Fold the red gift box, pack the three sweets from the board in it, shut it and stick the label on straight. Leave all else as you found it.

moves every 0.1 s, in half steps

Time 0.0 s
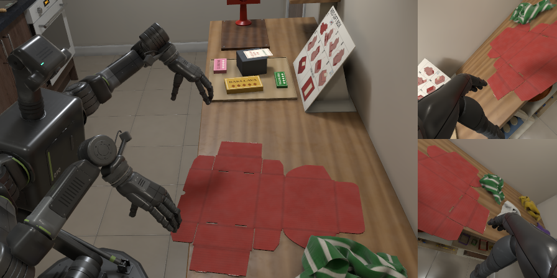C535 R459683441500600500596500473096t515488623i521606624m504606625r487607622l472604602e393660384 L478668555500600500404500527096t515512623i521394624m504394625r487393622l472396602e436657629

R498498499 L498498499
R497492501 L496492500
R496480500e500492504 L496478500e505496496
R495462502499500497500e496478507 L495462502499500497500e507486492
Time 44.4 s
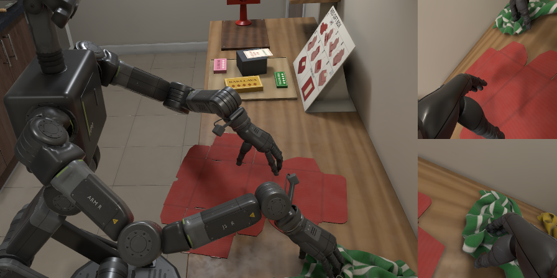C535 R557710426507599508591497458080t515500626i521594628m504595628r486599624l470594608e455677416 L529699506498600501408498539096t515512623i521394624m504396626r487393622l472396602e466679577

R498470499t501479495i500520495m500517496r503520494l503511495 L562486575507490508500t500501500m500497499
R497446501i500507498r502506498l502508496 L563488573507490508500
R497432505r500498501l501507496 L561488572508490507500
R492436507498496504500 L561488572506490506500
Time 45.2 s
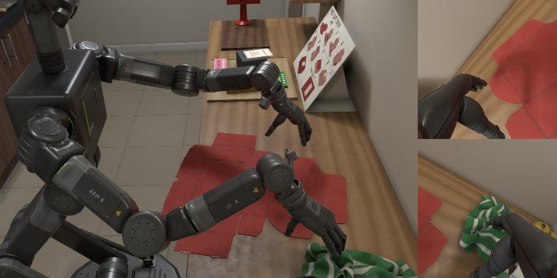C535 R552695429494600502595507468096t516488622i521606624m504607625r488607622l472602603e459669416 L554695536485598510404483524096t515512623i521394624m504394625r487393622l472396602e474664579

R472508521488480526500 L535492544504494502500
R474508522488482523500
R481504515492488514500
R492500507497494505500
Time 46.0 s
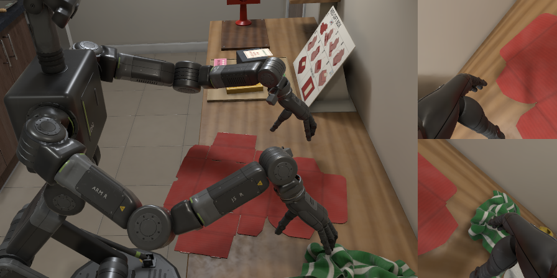C535 R548697432481598494596517478096t516488622i521606624m504607625r488607622l472603603e461667418 L558694539485598510404483522096t515512623i521394624m504394625r487393622l472396602e475660578

hold
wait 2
R495496502
hold
R495496502
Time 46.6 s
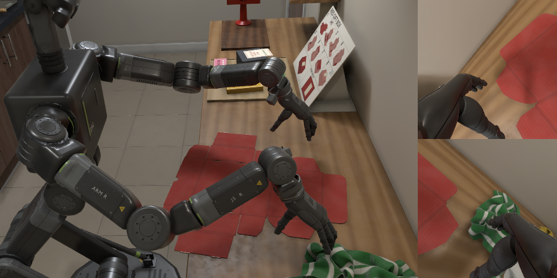C535 R547697432481598494596517478096t516488622i521606624m504607625r488607622l472603603e461667417 L558694539485598510404483522096t515512623i521394624m504394625r487393622l472396602e475660578

hold
hold
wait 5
B493503500
B480508500
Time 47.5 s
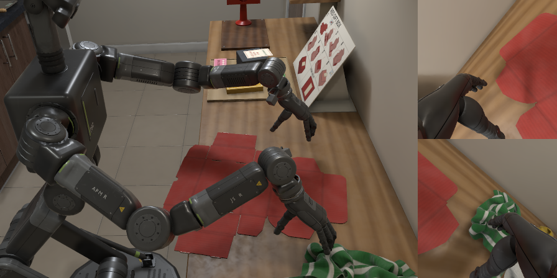C535 R547697432481598494596518478096t516488622i521606624m504607625r488607622l472603603e460667418 L557695539484598511404482522096t515512623i521394624m504394625r487393622l472396602e474660578

B465514500
B453518500
B446521500
B445521500
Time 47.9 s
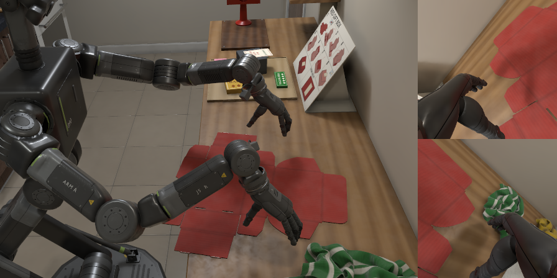C535 R525696440481598494596517478096t516488622i521606624m504607625r488607622l472603603e442668424 L536694548485598510404483522096t515512623i521394624m504394625r487393622l472396602e457661586

L500500500 B451519501
B461515501
B476509500
hold
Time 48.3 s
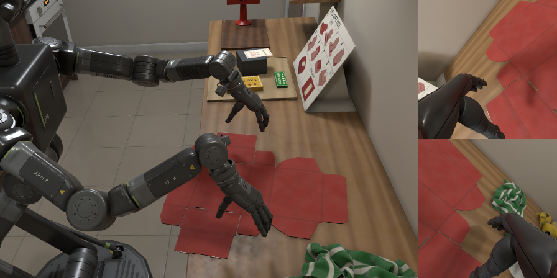C535 R512696446482598493596517478096t516488622i521606624m504607625r488607622l472603603e427667431 L522694554485598510404483522096t515512623i521394624m504394625r487393622l472396602e440660591

hold
hold
hold
hold
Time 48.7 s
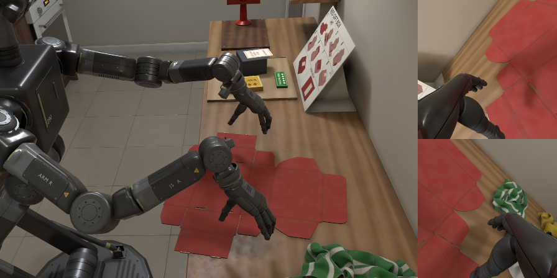C535 R513697445481598494596517478096t516488622i521606624m504607625r488607622l472603603e427667431 L524695552485598510404483522096t515512623i521394624m504394625r487393622l472396602e440660591

hold
hold
hold
hold
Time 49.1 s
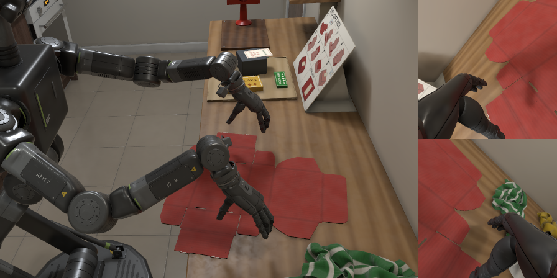C535 R513697446481598494596517478096t516488622i521606624m504607625r488607622l472603603e426668431 L523694553485598510404483522096t515512623i521394624m504394625r487393622l472396602e440660591

hold
hold
hold
hold
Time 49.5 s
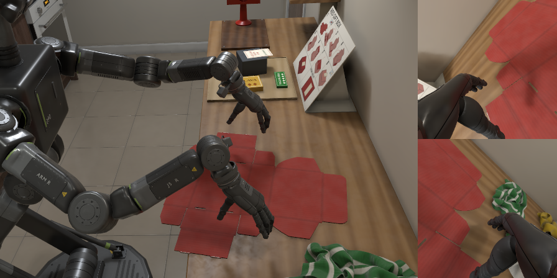C535 R513696446481598494596517478096t516488622i521606624m504607625r488607622l472603603e426668431 L523694553485598510404483522096t515512623i521394624m504394625r487393622l472396602e440660591

hold
hold
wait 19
R480512507 L496516503
R462528511 L495534504
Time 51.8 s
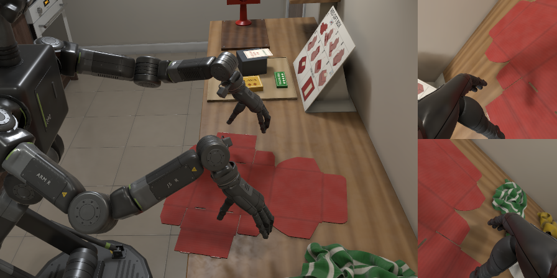C535 R513697446481598494596517478096t516488622i521606624m504607625r488607622l472603603e426668431 L523695553485598510404483522096t515512623i521394624m504394625r487393622l472396602e440661591

R451540514 L495548504
R454538514 L495544504
R453538515 L495546504
R456536515 L495542504
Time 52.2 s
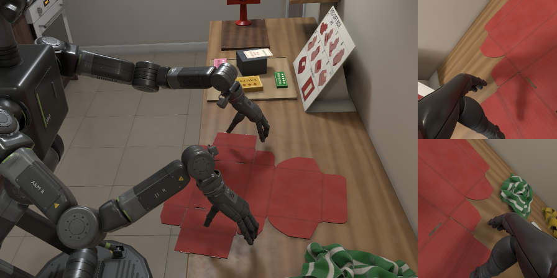C535 R503706448482598494596517478096t516488622i521606624m504607625r488607622l472603603e418676426 L522705553485598510404483522096t515512623i521394624m504394625r487393622l472396602e438665592

R469530511 L496536503500500500500
R485524506 L495524502
R490512510 L488512500
R486504517 L478506502
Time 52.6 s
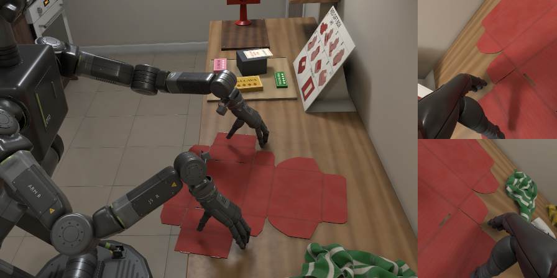C535 R499710450482598494596516478096t516488622i521606624m504606625r488607622l472603603e415679425 L522710553485598510404483522096t515512623i521394624m504394625r487393622l472396602e437668592

R478502527m501499501 L463506509501498503500
R476502532501498503500 L451504519501494503500m501503501
R480502541501494503500 L447504535501492503500
R487502545501490503500m502496502 L448504545500490504500m500505502
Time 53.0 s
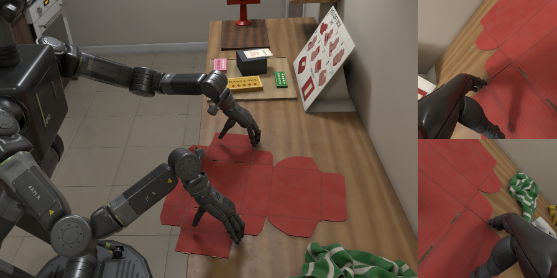C535 R495710455482598493596516479096t516488622i521606624m503609625r488607622l472603603e414681426 L514710556486599510403484520096t515512623i521394624m504391624r487393622l472396602e433674599

R494502549501486503500 L452504551500488504500m500505502
R495502547501486503500i501500500m502496501 L454504550500486504500
R496504550501484503500 L453506549500486504500m499505501
R494504549501484503500m502497500 L453506549500488504500m499505501e471512550
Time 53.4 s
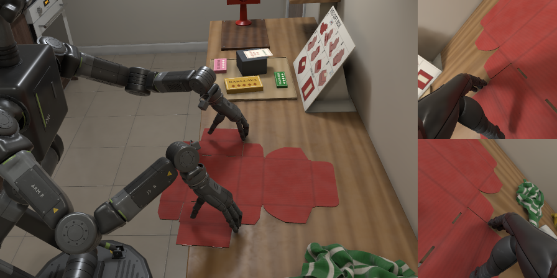C535 R494710463483598492598516486096t516488622i520605624m503606626r488607622l472603603e416682429 L506710564486599509402485513096t515512623i521394624m505392625r487393622l472396602e427678609

R494504549500486504500i502501500 L450506550502488505500
R494504549500486504500m502499500 L450504550502486505500
R495504547501486503500 L451506548500486504500m499504501
R494504545501486503500m502501501 L455506546500488504500
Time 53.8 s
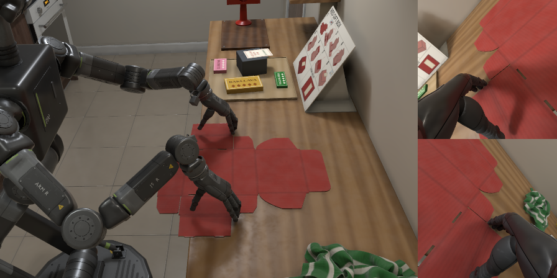C535 R494710473484598490599516496096t516488622i521606624m504604625r488607622l472603603e418682433 L496710574485599507401485504096t515512623i521394624m504394625r487393622l472396602e420681619

R494502531 L467504532502492505500
Rm501501500
R497504505m501501500
hold
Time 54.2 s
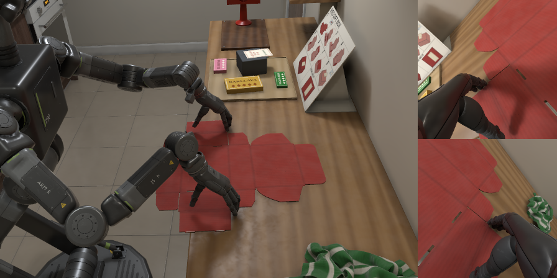C535 R493710476484598489599516499096t516488622i521606624m504605625r488607622l472603603e419683434 L493710577484599507401484501096t515512623i521394624m504394625r487393622l472396602e418681622

Lm499503501
R496504503501498503500m501502500
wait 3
Rm501502500 Lm499502501
Ri500499500
hold
hold
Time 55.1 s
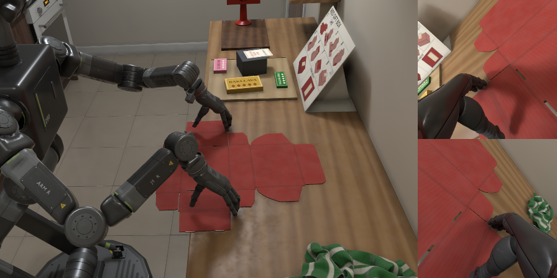C535 R493710476484598489599516499096t516488622i521606624m504606625r488607622l472603603e418683434 L493710577484598507401484501096t515512623i521394624m504394625r487393622l472396602e418681622

Ri500499501m501503500
hold
hold
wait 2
Ri500498500
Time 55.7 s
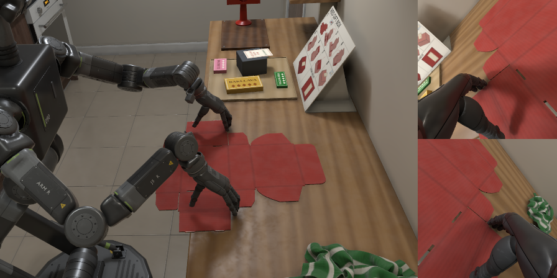C535 R493710476484598489599516499096t516488622i521606624m504606625r488607622l472603603e418683434 L493710577484598507401484501096t515512623i521394624m504394625r487393622l472396602e418681622

hold
Lm499502500
hold
Ri500497501m501503500
Lm500501501
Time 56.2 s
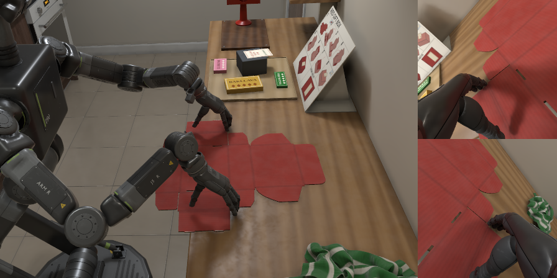C535 R493710476484598489599516499096t516488622i521604624m504606625r488607622l472603603e418683434 L493710577484598507401484501096t515512623i521394624m504394625r487393622l472396602e418681622

Ri500496502
Ri500494502
R499504502
Ri500494501
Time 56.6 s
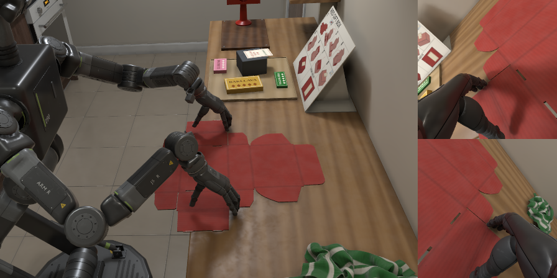C535 R493710476484598489599516500096t516488622i521600626m504607625r488607622l472603603e419683434 L493710577484598507401484500096t515512623i521394624m504394625r487393622l472396602e418681622

L496506503
hold
Ri500497501
Ri500496501
R507484495504500502500 L497488501
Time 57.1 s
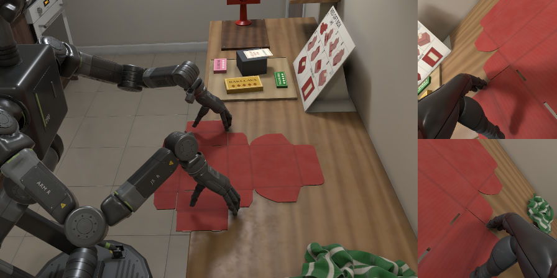C535 R493710476484598489599516500096t516488622i521598626m504607625r488607622l472603603e419683434 L492710577484598507401484500096t515512623i521394624m504394625r487393622l472396602e418681622

R523450483512504500500i500497501 L498456495499498502500
R539432474525510491500i500502500m500499500e510474482 L493438476499498497500m499500500
R547446468541516484500i500509498m499498500 L479452447498500492500m500499499
R551472469551520478500i500509498 L466476425499500490500
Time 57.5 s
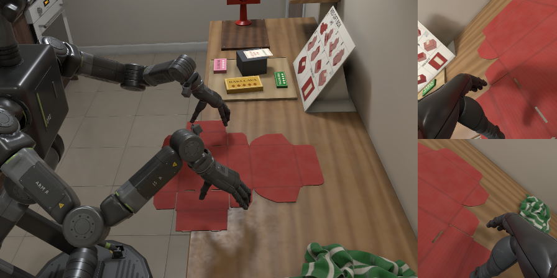C535 R502700472491599511599509494096t516488622i521601626m504607625r488607622l472603603e419679431 L490702571487599506401487500096t515512623i521394624m504394625r487393622l472396602e421680620

R553486470554522477500i500507498 L462490415497500489500
R553492474555522475500 L463496418497500489500
R552492476555522475500 L462500420497500489500
R552494476555522475500 L463498418497500489500
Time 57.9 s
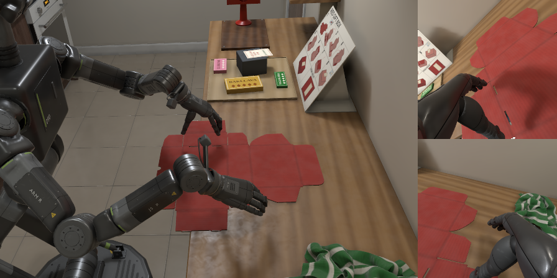C535 R514698468511588547598498481096t516488622i521605624m504607625r488607622l472603603e414685430 L483701554495600504400495500096t515512623i521394624m504394625r487393622l472396602e421684613

R552494476555522475500 L463498418495500488500e507514458
R553496479556522476500 L463498418495500488500
R552496480555522475500 L463498421497500489500
R553498481554522477500 L462498420497500489500
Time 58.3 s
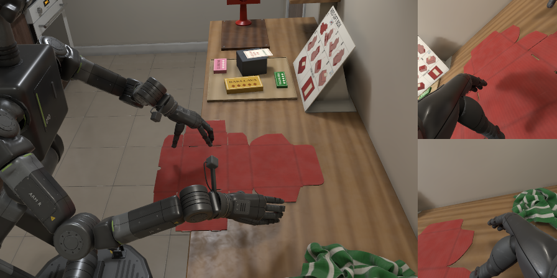C535 R526697464533560573593492464096t516488622i521605624m504607625r488607622l472603603e411691435 L476701537503600501400503500096t515512623i521394624m504394625r487393622l472396602e423687604

R551498482554522477500 L463498421498500487500
R542498486543518480500 L471498436497500489500
R519500494522512489500 L483498468
R504496500
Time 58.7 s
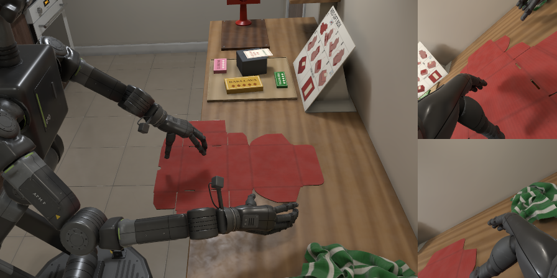C535 R533696462546537581588493453096t516488622i521605624m504607625r488607622l472603603e413693442 L472701526509600500400509499096t515512623i521394624m504394625r487393622l472396602e423690595

hold
hold
hold
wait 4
Lt501499500
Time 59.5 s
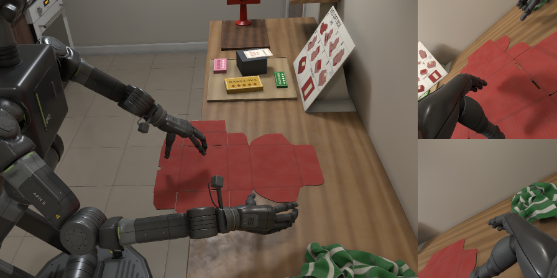C535 R533696462546537580588493453096t516488622i521605624m504607625r488607622l472603603e413694442 L472701526509600500400509500096t515512623i521394624m504394625r487393622l472396602e423690595

Lt520488503i501493497m500496500r500499500
Lt550458496i503480489m500484497r499491497l499498499
Lt559429478i504472482m500471491r498484494l495492495
Lt535411458i505468475m500462482r496470483l491486489
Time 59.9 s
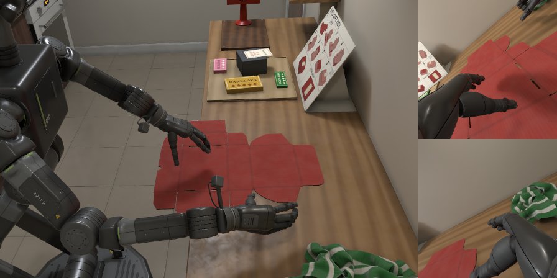C535 R533696462546537580588493453096t516488622i521605624m504607625r488607622l472603603e413694442 L472701526509600500400509500075t573463613i524375614m504372620r486381618l469391600e423690595

Lt498421455i503478481m501473484l490485486
Lt481450470m501484488r497484488l493490490
Lt480477487m500493492r499493493l497495494
Li501497496r499495494l498497496
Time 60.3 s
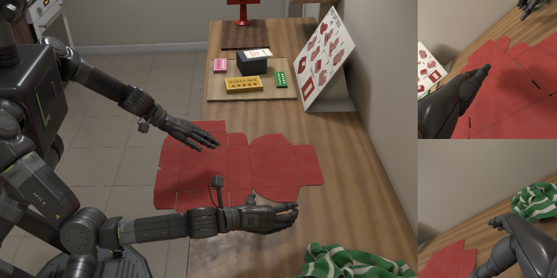C535 R533696462546537580588493453096t516488622i521605624m504607625r488607622l472603603e413694442 L472701526509600500400509500029t560398575i526359600m504348604r483359602l461380589e423690595

Lt494497499r499495495
Lm500499499
hold
Lr500500499
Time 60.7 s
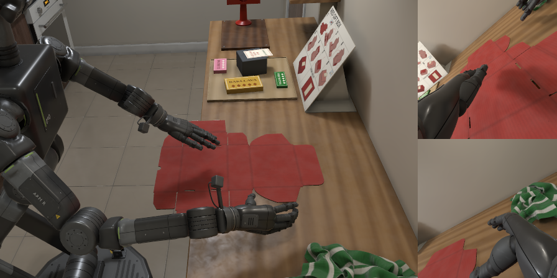C535 R533696462546537580588493453096t516488622i521605624m504607625r488607622l472603603e413694442 L472701526509600500400509500028t556396574i527360601m504347602r482355598l461380589e423690595

L499518502499500493500
L502550501501500482500
L503574504501500473500l500497497
L504580502500500470500e460530533
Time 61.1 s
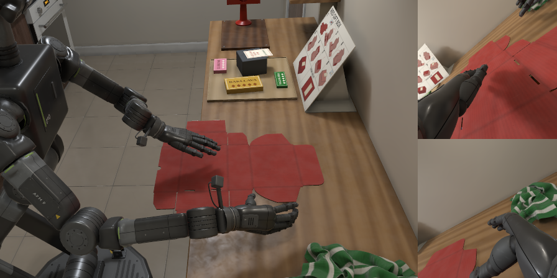C535 R533696462546537580588493453096t516488622i521605624m504607625r488607622l472603603e413694442 L473711526522598500402522500028t556396574i527360601m504347602r482355597l461379588e419694598

L504578502498500470500e460528528
L502580501498500470500l499498497e459528521
L499566502499500477500l499498497
L499544502
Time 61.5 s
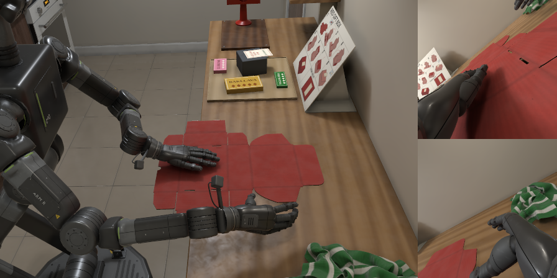C535 R533696462546537580588493453096t516488622i521605624m504607625r488607622l472603603e413693442 L475726526539592500408539500028t556396574i527360601m504347602r482355597l460378586e411699602

L499526502l500499498
L499520502l500498497
R502504505 L502518501500500491500
R508514511 L508516502501500478500i500498498
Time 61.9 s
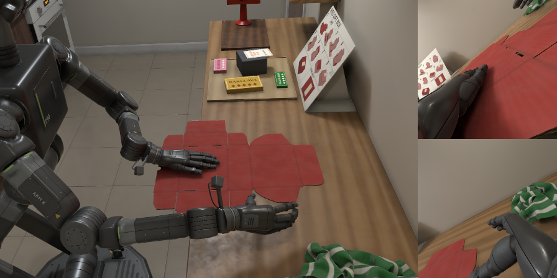C535 R534697462546537580588493453096t516488622i521605624m504607625r488607622l472603603e413693442 L475729526544590500410544499029t556396574i526357598m504346601r482355597l461378587e409700602

R513522514 L512514502501500469500
R515524515 L514508503500500466500i501499497e490506501
R515524515 L514508503500500466500i501498496l500501501e494506499
R513524514 L514508503501500464500i500498497l499498498e493506496
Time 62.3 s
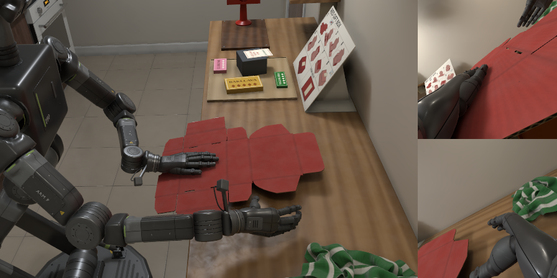C535 R536701465546537580588493453096t516488622i521605624m504607625r488607622l472603603e415693445 L479730526562579500421562500030t556396574i527357598m504347602r482355597l461378587e406702602

R510518528500498500500 L511508501501500473500i500499499l500499499
R506508551500496500500 Lt499500500i500499499l499498497
R503502570500496500500 L503504504499500497500i500499499l500500499
R503498574500496500500 Li501499498
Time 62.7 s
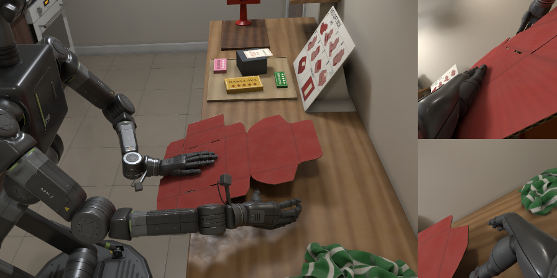C535 R538704475544537582589493455096t516488622i521605624m504607625r488607622l472603603e417693450 L480730526571571499429571500030t554396574i526356596m504346601r482355597l461378587e405703602

R502498572500496500500 L501504503t499499500l500499498
R502498572500494500500
R502498572500494500500 Li500500499l499498497
R504498573 Lt501501501
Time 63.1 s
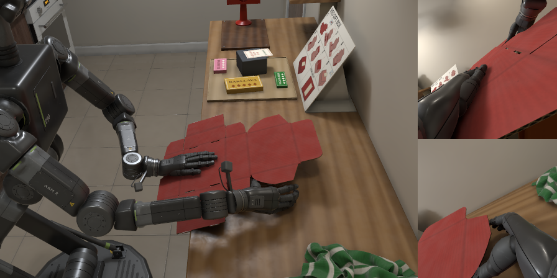C535 R539704490541537583591493458096t515487622i521605624m504607625r488607622l472603603e419693456 L480730526571570499430571500029t554395574i526357597m504347602r482355597l460378587e405703602

R502498556500496500500t500500501 L498504504501500507500l499498496
R498498529 L494504503501500519500l500498496
L489502503502500526500i501499498l500499496
R496498503t502501500 L487502502502500530500r500501502l500499496
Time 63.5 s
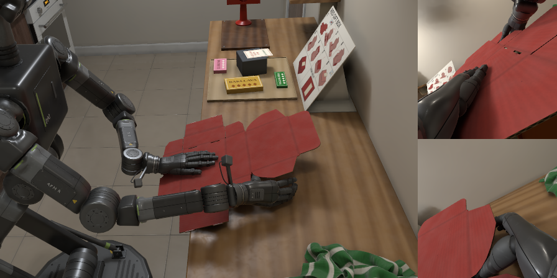C535 R539704495540537584591493460096t513488623i521605624m504607625r488607622l472603603e419693460 L479730526563577500423563500031t555396575i526355596m504345600r482354596l460377585e405703602

R497498501t503500500 L487504502502500530500l500499497
R497498501 L487506502501500532500i502501500m501503503l500500501
R497498501t504498500 L487506502500500534500t501500500i502502500m501503504r501502503l500499501
R497498501t504498499 L487508502501500535500i502501500r501504504l500501502e517490498
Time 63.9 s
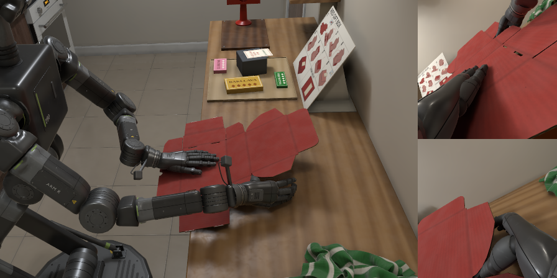C535 R538705495540537584591493460096t513489623i521605624m504607625r488607622l472603603e419694460 L476729526549587499413549499034t556396575i527353592m504342596r482351593l460376584e406702602

R492488502503496506500t505498499 L490510501503502529500i502501499m501505507
R485476506510488515500t505498499 Lt499500500i502501499m501505507r500506507
R477468508512480520500t506496499e508484473 L496514503500500513500t501500500i501502501m501507509r500505506l500501502
R470470509510478524500t505497499e509482466 Lt499500500i501503503m501509511
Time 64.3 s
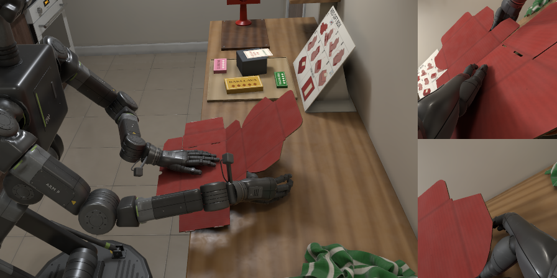C535 R535702497531535589594502467096t513490623i521605624m504607625r488607622l472603603e420693457 L475729526544590500410544500034t556396574i528353590m504341595r482351592l460376584e408701602

R466474509499478522500t507497499e507482465 Li500504504m501510512r500506508l501502502
R465474510489480521500t507498499 Lt499500500i500504505m501511513r500507508l500501501
R462478511478480520500t505500500 L498514504500502512500i499504505m501511512r500508509l500501501
R459486512475480521500t503501500 Lt499499500i499502504m500509509l500501501
